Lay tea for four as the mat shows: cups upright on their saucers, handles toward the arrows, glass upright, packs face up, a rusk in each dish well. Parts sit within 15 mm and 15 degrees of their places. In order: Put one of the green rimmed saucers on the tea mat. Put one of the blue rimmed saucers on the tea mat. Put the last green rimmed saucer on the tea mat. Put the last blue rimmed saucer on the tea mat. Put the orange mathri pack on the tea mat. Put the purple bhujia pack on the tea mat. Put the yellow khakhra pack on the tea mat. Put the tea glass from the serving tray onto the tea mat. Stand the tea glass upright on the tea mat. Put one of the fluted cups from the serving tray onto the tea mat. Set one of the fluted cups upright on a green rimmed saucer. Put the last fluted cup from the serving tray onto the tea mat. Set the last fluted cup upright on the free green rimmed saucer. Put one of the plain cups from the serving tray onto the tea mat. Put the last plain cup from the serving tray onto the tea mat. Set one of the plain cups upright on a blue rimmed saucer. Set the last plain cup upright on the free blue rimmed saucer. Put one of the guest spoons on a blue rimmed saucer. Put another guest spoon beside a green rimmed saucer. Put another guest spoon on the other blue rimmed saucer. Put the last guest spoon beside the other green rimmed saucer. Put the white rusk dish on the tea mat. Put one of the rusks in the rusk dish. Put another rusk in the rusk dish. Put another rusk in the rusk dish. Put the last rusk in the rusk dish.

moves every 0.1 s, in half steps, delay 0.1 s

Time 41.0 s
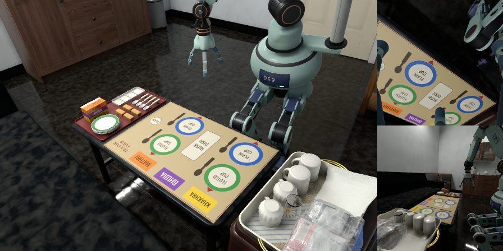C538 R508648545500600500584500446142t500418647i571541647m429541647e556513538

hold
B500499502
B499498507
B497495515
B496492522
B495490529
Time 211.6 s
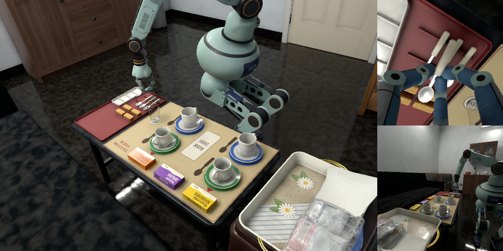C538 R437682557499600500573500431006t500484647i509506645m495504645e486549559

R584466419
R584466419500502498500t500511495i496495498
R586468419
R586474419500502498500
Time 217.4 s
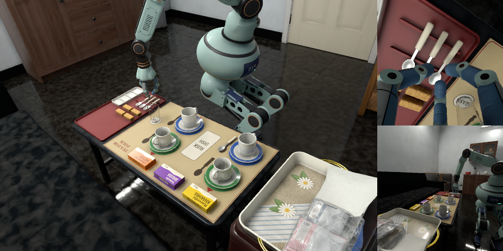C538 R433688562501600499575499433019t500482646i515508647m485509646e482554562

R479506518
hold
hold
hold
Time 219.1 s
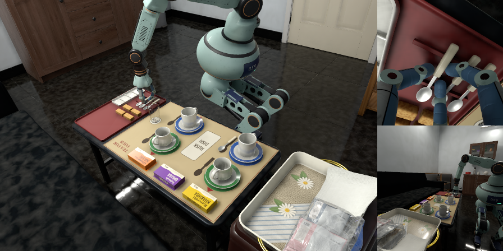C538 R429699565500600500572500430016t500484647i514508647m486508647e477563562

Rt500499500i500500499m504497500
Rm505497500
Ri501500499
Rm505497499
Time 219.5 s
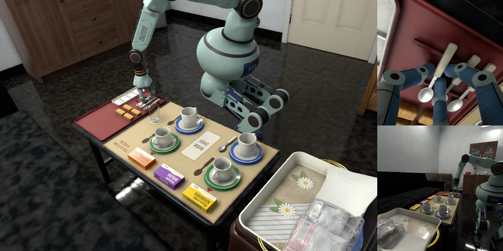C538 R429699565500600500572500430013t500483647i513508646m490506647e477563562

Rm505496499
Rt500502499m502498499
Rt500506498i495497498m505497497
Rt500509496i491495496m508495494
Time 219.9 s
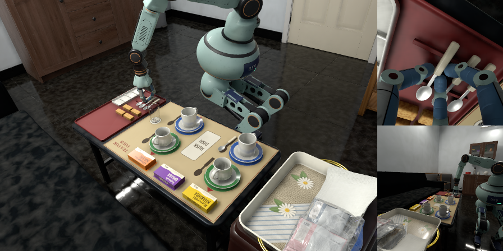C538 R429699565500600500572500430011t500482647i513508646m493505647e477563562

Ri491495495m509494494
Rt500509496i494496496m507492494
Ri495496497m507492495
hold
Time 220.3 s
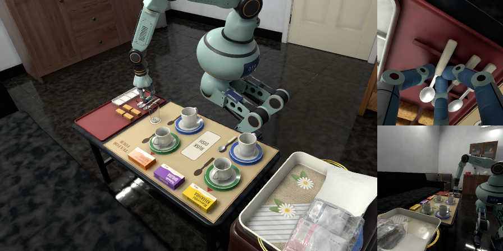C538 R429699565500600500572500430006t500484646i509506644m496505645e477563562

Rt500509496m506492495
Rm506491495
R500486500i495495497
R500464500
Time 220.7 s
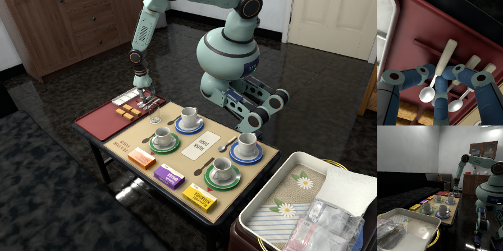C538 R429699565500600500572500430006t500484646i509506644m496505645e477563563

R504438491
R514416477
R530412452502502500500
R545430426m506490495
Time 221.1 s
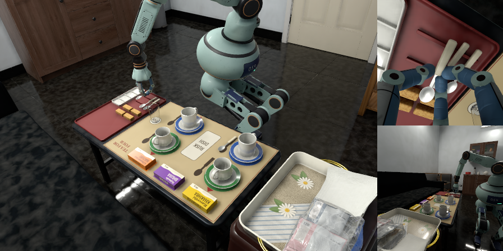C538 R432682559499600500571501430006t500484646i509506644m495504645e485549560

R556454406500502498500
R558474397
R562484395
R564486394500502498500i496496498m505490495
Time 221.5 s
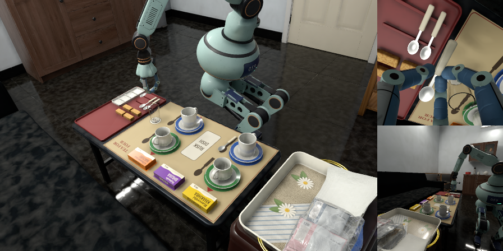C538 R443675540500600501570501429006t500484647i509505644m495504646e498543547

R563488392
R562492395498502500500
R562496395498502500500
R561498393498502498500
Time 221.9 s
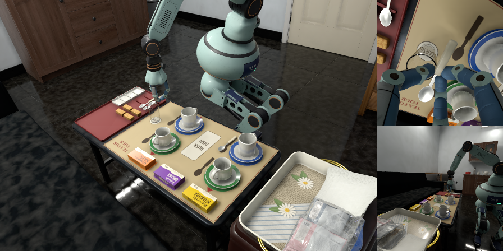C538 R459673514499600501569501428006t500484647i509505645m495504646e510542535

R562504395
R562508395500502498500
R562512395t500510495i497496498m505490495
R562516395498502500500
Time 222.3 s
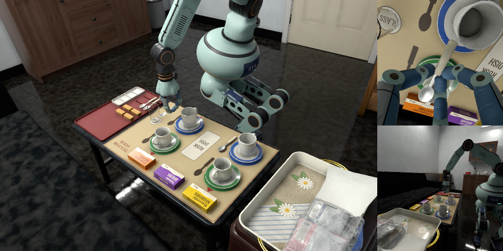C538 R473674490500600501568501427006t500484647i509505645m495504646e520547525

R562520395
R562524397498502498500
R562526397
R562528397498502498500
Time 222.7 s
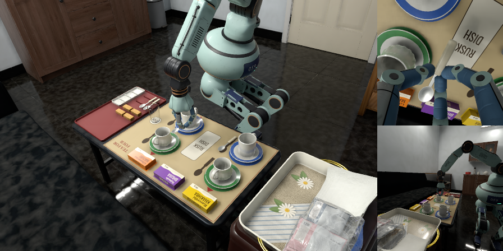C538 R485679470500600501567501426006t500484647i509505645m495504646e528557515

R560532397498502500500
R558538399498502500500
R546552420
R527568450
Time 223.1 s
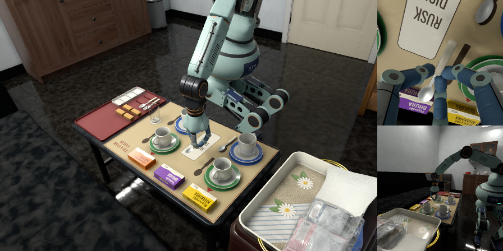C538 R499688446500600501566501425006t500484646i509505645m495504646e534573507

R512566477t499511495i498496498
R503550493
R500530498
R498512500
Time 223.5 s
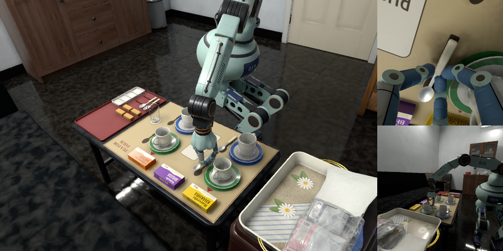C538 R500699443500600500566500425006t500484647i509505645m495504646e533584505

hold
hold
hold
R500500500500502500500t500506498i499498500m503495498
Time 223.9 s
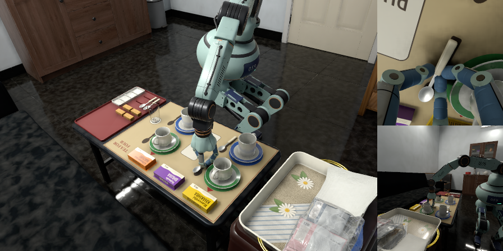C538 R500700444500600500566500425006t500484647i509505645m495504646e533584505

Rt500501500i499500500m501500500
Rt500498500i502501500m498501500
Rt500497499i503502499m497501499
hold
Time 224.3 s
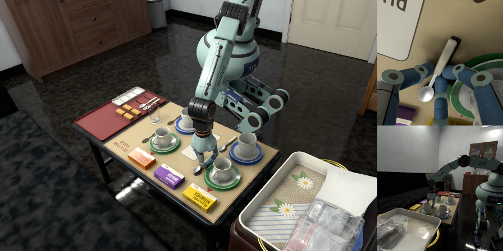C538 R500700444500600500565500424010t500481647i510507645m494505646e533584505

Ri502501500m498501500
Rt500501500i502501501m493504501
R500496500t500502500i502501501m493504501
R498474502i503501502m494503501
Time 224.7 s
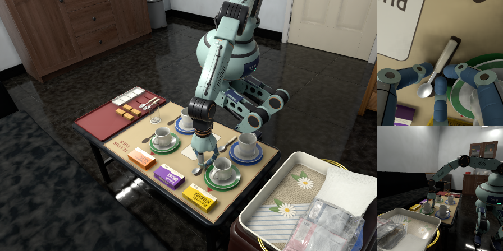C538 R500699444500600500565500424017t500481646i513508645m487508646e533584505

R492452512
R476446543502498500500
R458450577m499500500
R443456598500496500500
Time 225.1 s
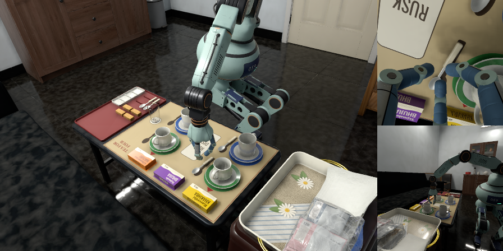C538 R495689453500600500566500425019t500482646i515509647m485509646e532570509

R438460605
R439462609502496500500
R439464609502496500500
R437466610
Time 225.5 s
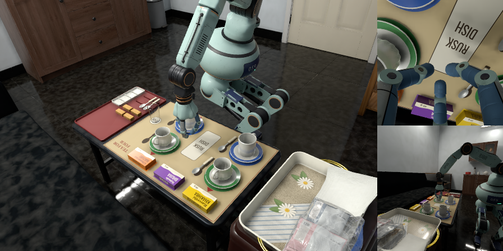C538 R480679479500600499568499427019t500482646i515509647m485509646e525554518

R437470610502496502500
R437476610
R437480610502496500500
R437486610502496500500
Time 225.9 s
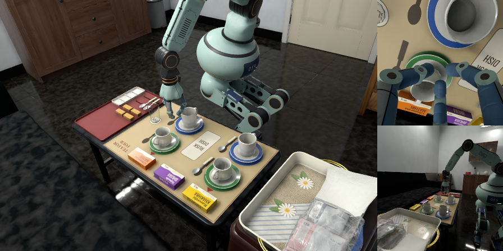C538 R468674501500600499570499429019t500482646i515509647m485509646e516544529

R436490612502496502500
R436494612
R438500611502496500500
R438506611502496500500
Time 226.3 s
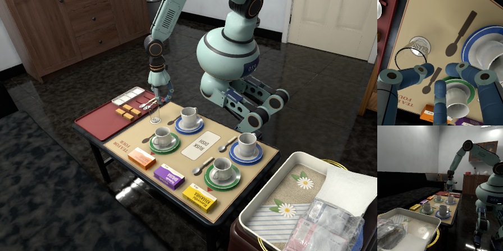C538 R454673525500600500572500431019t500482646i515509647m485509646e505541541

R436508612
R436510612502496502500
R437516610
R448540591
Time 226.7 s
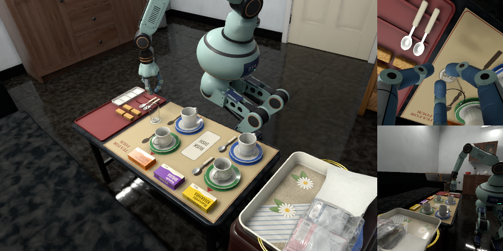C538 R440675550500600500574500433019t500482646i515509647m485509646e492543554

R460562569500498502500
R479564539
R492550514
R498526500
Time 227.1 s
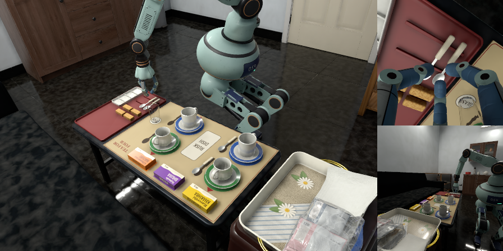C538 R435689560500600500575500433019t500482646i515509647m485509646e483553559

R500510500502500500500
hold
R500500500500500500500
hold
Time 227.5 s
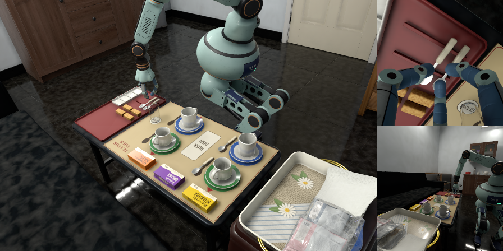C538 R434689560500600500575500434019t500482646i515509647m485509646e483554559

hold
R502524498500508500500
R502546498500514500500
R500550498500510500500
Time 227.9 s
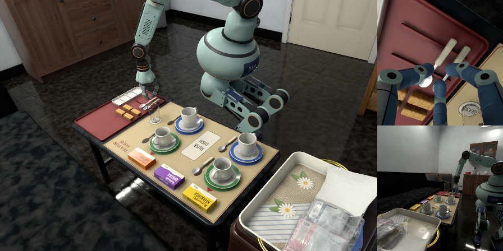C538 R435696559500600501570500429019t500482646i515509647m485509646e481558558

R500538500
R500522500
hold
hold
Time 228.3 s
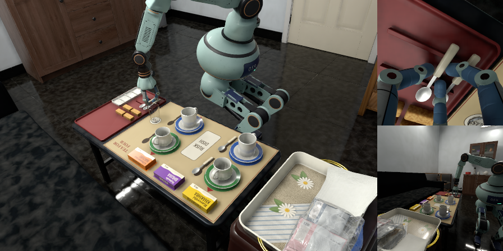C538 R435699559500600500570500429019t500482646i515509647m485509646e479562558

hold
Rt500504500i496498500m504498500
hold
Rt500504500i495497500m504497500
Rt500499500i500499500m504497500
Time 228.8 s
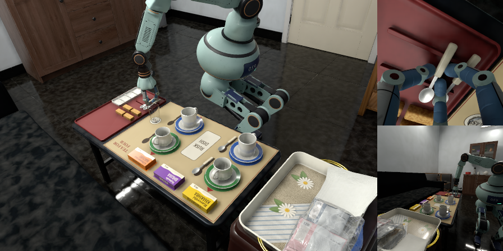C538 R435699559500600500570500429014t500484647i512508647m488508647e480562558

Rm504497500
Rm505497500
Rm505496500
Rm505496499
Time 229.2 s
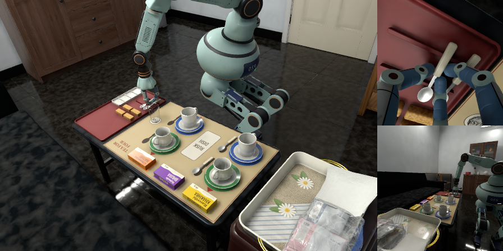C538 R435699559500600500570500429012t500482647i513507647m492505648e480562558

Rt500503499i496498498m503497497
Rt500507497i491496496m506496495
Rt500510495i488494493m509494493
Ri491494495
